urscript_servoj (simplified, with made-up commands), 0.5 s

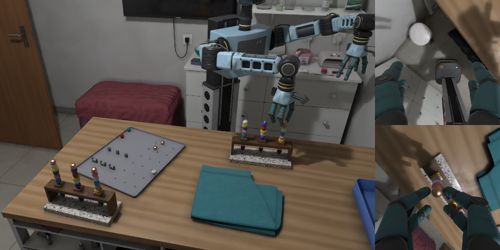R joints 107 39 -102 72 -77 93 -71, 568 -254 1044, 0 0 -100, 22 -97 0, 21, tips 18 -19 131, 19 18 131, -19 19 131, -19 -19 131. L joints 113 27 -95 63 -74 104 -54, 562 185 1140, 0 0 -100, 0 -100 0, 112, tips 19 66 131, 19 -66 131, -19 -66 131, -19 66 131. Torso joints 692. Base. Camera 1245 -1132 1657, -72 47 -52, 55 84 0
right: servoj([1.8722, 0.6886, -1.7806, 1.2566, -1.3485, 1.6247, -1.2457])
right: rq_move(207)
right: set_thumb([0.018, -0.019, 0.131])
right: set_index([0.019, 0.018, 0.131])
right: set_middle([-0.019, 0.019, 0.131])
right: set_ring([-0.019, -0.019, 0.131])
left: servoj([1.9799, 0.4779, -1.6667, 1.0957, -1.2892, 1.8176, -0.9343])
left: rq_move(0)
left: set_thumb([0.019, 0.066, 0.131])
left: set_index([0.019, -0.066, 0.131])
left: set_middle([-0.019, -0.066, 0.131])
left: set_ring([-0.019, 0.066, 0.131])
set_torso([0.692])
set_base([0.000, 0.000, 0.0000])

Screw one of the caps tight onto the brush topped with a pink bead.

right: servoj([1.8172, 0.6630, -1.7074, 1.1467, -1.4006, 1.6646, -2.4516])
right: set_middle([-0.019, 0.018, 0.131])
right: set_ring([-0.019, -0.018, 0.131])
set_base([0.000, 0.000, 0.0001])
